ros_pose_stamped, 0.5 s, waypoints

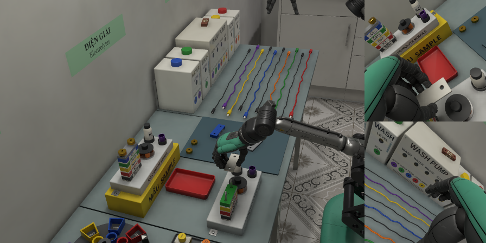R 518 -297 339, 0 0 -100, 100 0 0, 96, tips 15 -12 123, 21 106 124, 4 106 125, -13 107 122, -28 104 102. L 532 531 163, 0 -9 -100, -99 11 -1, 25, tips 15 -27 124, 21 -67 126, 4 -66 124, -13 -65 122, -27 -64 109. Base. Camera 292 1412 929, 34 -76 -56, -93 -35 -8
right_pose: {position: {x: 0.5181, y: -0.2972, z: 0.3390}, orientation: {x: -0.707, y: -0.707, z: 0.000, w: 0.000}}
right_gripper: {position: 0.0960}
right_thumb: {thumb_x: 0.0150, thumb_y: -0.0120, thumb_z: 0.1231}
right_index: {index_x: 0.0211, index_y: 0.1056, index_z: 0.1242}
right_middle: {middle_x: 0.0040, middle_y: 0.1063, middle_z: 0.1253}
right_ring: {ring_x: -0.0125, ring_y: 0.1067, ring_z: 0.1216}
right_little: {little_x: -0.0281, little_y: 0.1044, little_z: 0.1022}
left_pose: {position: {x: 0.5315, y: 0.5307, z: 0.1626}, orientation: {x: 0.666, y: -0.745, z: 0.034, w: 0.029}}
left_gripper: {position: 0.0245}
left_thumb: {thumb_x: 0.0154, thumb_y: -0.0270, thumb_z: 0.1241}
left_index: {index_x: 0.0213, index_y: -0.0667, index_z: 0.1256}
left_middle: {middle_x: 0.0039, middle_y: -0.0663, middle_z: 0.1245}
left_ring: {ring_x: -0.0126, ring_y: -0.0645, ring_z: 0.1219}
left_little: {little_x: -0.0271, little_y: -0.0640, little_z: 0.1093}
base: {forward: 0.0000, left: 0.0000, turn_left: 0.000}

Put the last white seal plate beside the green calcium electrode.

left_pose: {position: {x: 0.5227, y: 0.6113, z: 0.1573}, orientation: {x: 0.663, y: -0.748, z: 0.029, w: 0.027}}
left_gripper: {position: 0.0100}
left_thumb: {thumb_x: 0.0150, thumb_y: -0.0401, thumb_z: 0.1204}
left_index: {index_x: 0.0210, index_y: -0.0582, index_z: 0.1235}
left_middle: {middle_x: 0.0040, middle_y: -0.0649, middle_z: 0.1245}
left_ring: {ring_x: -0.0124, ring_y: -0.0619, ring_z: 0.1212}
left_little: {little_x: -0.0270, little_y: -0.0640, little_z: 0.1093}
base: {forward: 0.0002, left: 0.0001, turn_left: 0.000}
